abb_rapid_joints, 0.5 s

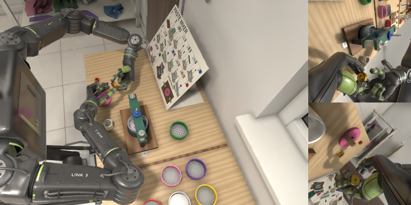R joints 72 16 -110 126 -9 -47 -24, 339 156 126, 84 53 -11, -52 74 -43, 43, tips 15 18 124, 23 76 126, 6 76 126, -10 40 66, -21 39 60. L joints 64 51 -81 78 141 -89 29, 368 175 124, -85 -53 5, -30 56 77, 24, tips 14 -28 124, 24 -65 125, 6 -67 125, -10 -43 56, -22 -42 51. Torso joints 383. Base. Camera 366 -435 916, 15 51 -85, 97 -26 2
T_ROB_R: MoveAbsJ [72.2,15.8,-109.7,125.9,-9.5,-47.4,-23.8], vmax, fine, tool0;
T_ROB_R: g_MoveTo 43.4;
T_ROB_R: Set_thumb [15.0,17.6,124.1];
T_ROB_R: Set_index [23.4,75.9,125.6];
T_ROB_R: Set_middle [6.1,76.0,125.5];
T_ROB_R: Set_ring [-9.6,40.3,65.9];
T_ROB_R: Set_little [-21.4,39.0,59.8];
T_ROB_L: MoveAbsJ [63.6,51.3,-81.2,77.5,140.5,-89.1,29.2], vmax, fine, tool0;
T_ROB_L: g_MoveTo 23.5;
T_ROB_L: Set_thumb [14.2,-27.6,124.1];
T_ROB_L: Set_index [24.0,-65.5,125.1];
T_ROB_L: Set_middle [5.8,-66.6,125.3];
T_ROB_L: Set_ring [-9.8,-42.5,56.0];
T_ROB_L: Set_little [-22.0,-42.0,50.8];
Set_torso [383.0];
Set_base [0.0,0.0,0.0];

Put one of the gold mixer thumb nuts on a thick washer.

T_ROB_R: MoveAbsJ [72.8,14.9,-109.0,122.8,-8.4,-44.9,-23.6], vmax, fine, tool0;
T_ROB_R: g_MoveTo 43.3;
T_ROB_R: Set_thumb [15.1,17.3,124.1];
T_ROB_R: Set_index [23.4,76.1,125.6];
T_ROB_R: Set_middle [6.9,75.6,125.2];
T_ROB_R: Set_ring [-9.6,40.3,66.7];
T_ROB_R: Set_little [-20.4,38.8,59.4];
T_ROB_L: MoveAbsJ [63.6,51.3,-81.2,77.6,140.5,-89.0,29.2], vmax, fine, tool0;
T_ROB_L: g_MoveTo 8.6;
T_ROB_L: Set_thumb [14.9,-36.2,122.1];
T_ROB_L: Set_index [22.7,-61.7,124.5];
T_ROB_L: Set_middle [5.8,-61.6,123.2];
T_ROB_L: Set_ring [-9.9,-42.7,55.8];
T_ROB_L: Set_little [-21.3,-41.3,51.0];
